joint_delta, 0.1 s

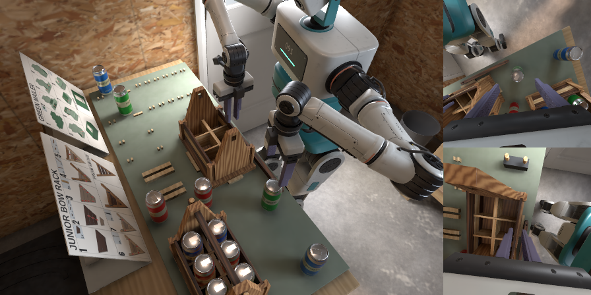R joints 119 9 -110 110 -66 67 170, 339 13 155, 1 1 -100, -98 -19 -1, 24. L joints 125 76 -101 128 -69 103 -133, 317 316 241, 0 0 -100, 12 99 0, 99. Torso joints 390. Base. Camera 631 749 967, -20 -59 -78, -95 32 0

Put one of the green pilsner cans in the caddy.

R529585504556514524472500 L454525484531449461435475 B500500500
